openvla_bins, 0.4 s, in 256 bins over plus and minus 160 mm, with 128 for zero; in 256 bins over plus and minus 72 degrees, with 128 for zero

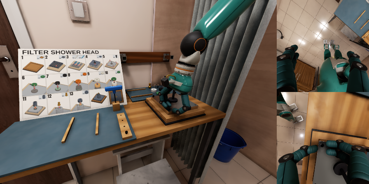R 124 69 391, -18 90 40, -52 -43 74, 18, tips 0 -20 130, 12 15 131, -12 15 130. L -298 -93 -136, 0 93 37, 62 -29 73, 126, tips 0 75 145, 12 -74 147, -12 -74 147. Base. Head -52 22. Camera 252, 0 -93 -37

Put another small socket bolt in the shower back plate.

128 128 128 128 128 128 28 128 129 128 128 128 128 128 128 128 128 128 128 128 128 128 255 128 128 128 128 128 128 128 128 128 128 128 128 128 128
